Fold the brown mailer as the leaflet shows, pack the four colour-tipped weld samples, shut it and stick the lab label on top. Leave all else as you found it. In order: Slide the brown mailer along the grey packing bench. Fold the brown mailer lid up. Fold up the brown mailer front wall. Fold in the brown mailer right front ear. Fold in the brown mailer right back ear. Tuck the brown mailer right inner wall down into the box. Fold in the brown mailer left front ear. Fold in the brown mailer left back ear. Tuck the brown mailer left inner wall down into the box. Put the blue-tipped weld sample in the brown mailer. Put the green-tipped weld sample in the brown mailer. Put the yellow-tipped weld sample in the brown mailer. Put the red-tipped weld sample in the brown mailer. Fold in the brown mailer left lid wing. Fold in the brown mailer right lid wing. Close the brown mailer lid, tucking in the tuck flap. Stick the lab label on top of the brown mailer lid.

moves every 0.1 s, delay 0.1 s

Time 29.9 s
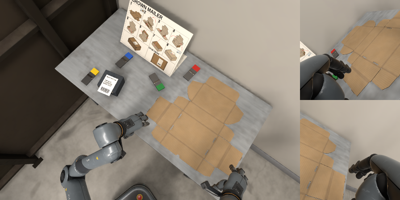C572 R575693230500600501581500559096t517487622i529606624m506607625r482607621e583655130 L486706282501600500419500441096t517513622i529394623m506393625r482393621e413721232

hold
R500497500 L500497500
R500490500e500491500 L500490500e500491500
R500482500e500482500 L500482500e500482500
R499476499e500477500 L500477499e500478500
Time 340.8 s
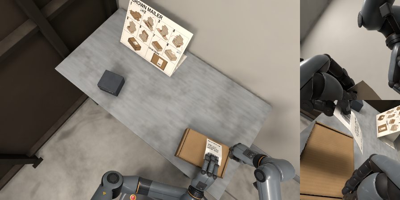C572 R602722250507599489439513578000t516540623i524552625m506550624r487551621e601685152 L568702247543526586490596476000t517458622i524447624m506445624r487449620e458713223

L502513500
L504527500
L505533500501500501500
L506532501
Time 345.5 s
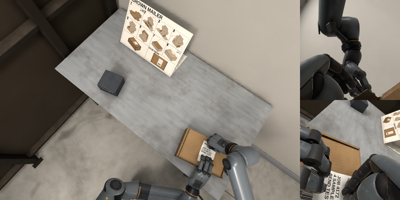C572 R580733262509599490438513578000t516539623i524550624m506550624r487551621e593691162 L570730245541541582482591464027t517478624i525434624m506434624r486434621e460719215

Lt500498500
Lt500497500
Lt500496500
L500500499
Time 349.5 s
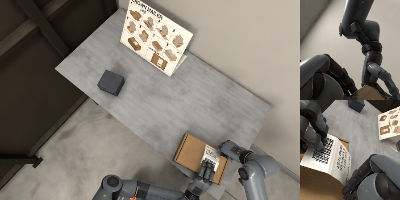C572 R590723253509599488440515579000t516540623i524551624m506550624r487551621e599688154 L568713240546526585487597477000t517463621i524449622m506449623r487451621e457718219

L500500500i500506498m500504499r500501500
Rt501503499 L500502500
L500511500t501490497i499507498m500505498r500502500e502499500
L500520500
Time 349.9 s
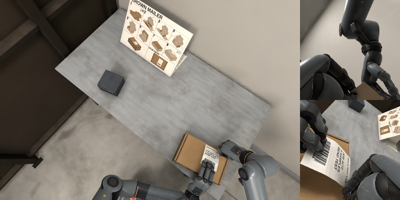C572 R590723253509599488440515579000t516540623i524551625m506551624r487551621e599688154 L568716240546526585487597477000t517462621i524450623m506449623r487452621e457718218

L500521500499500500500t501489497i499507498
R498501500 L499520499498499501500i499508497
R488502501 L499515498496499502500t502488496m500505498
R477504502 L499512497493500503500
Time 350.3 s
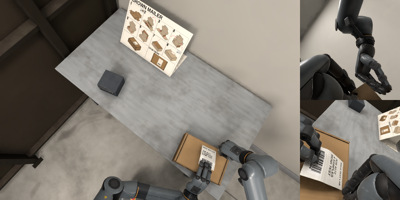C572 R588724254509599488440515579000t516540623i524551625m506551624r487551621e599688155 L568724239545529585486596474000t517462622i524450623m506450623r487453621e457720216

R473505502 L498510497491500504500t502487496i499508497m500506498
R475505502 L498508498492500504500
R483507501 L499505499495500503500
R491509501 Lt502486495i499510496m500506498
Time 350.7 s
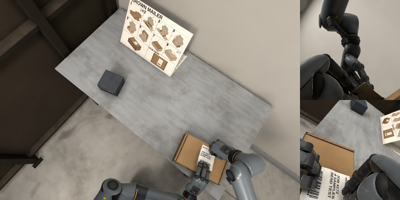C572 R578726255509599488440515579000t516540623i524551625m506551624r487551621e597691156 L567728238543540581481591464000t517462622i524450624m506450624r487453621e456721214

R497509500
R499509500
R500510500
R500510500
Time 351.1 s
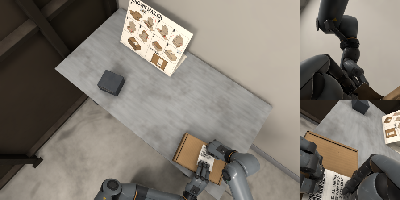C572 R577730255509599488440515579000t516540623i524551625m506551624r487551621e596693155 L567728238543541581481591464000t517463622i524451624m506451625r487453621e456721214

R500510500
R500509500
R500506499 L500500499
R501504499500500500500
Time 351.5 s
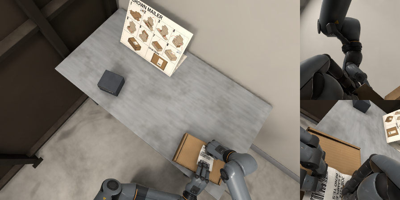C572 R577733255509599488440515579000t516539623i524550624m506551624r487551621e596694155 L567728238543541581481591464000t517463623i524451624m506451625r487453621e456721214

hold
hold
Lt501492497i500505498m500503498
Lt500501500i500501500m500501500
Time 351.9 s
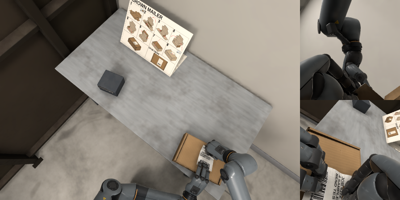C572 R577733255508599489440514579000t516539623i524549624m506550624r487551621e596694155 L567728238543541581481591464000t517463623i524451624m506451625r487453621e456721214

Li500499500m500499500r500499500
Lt500501500i500498500m500498500r500498500
Lt500501500i500497500m500497500r500497500
Rt500503499i500501500 Lt500502500i500496500m500496500r500496500
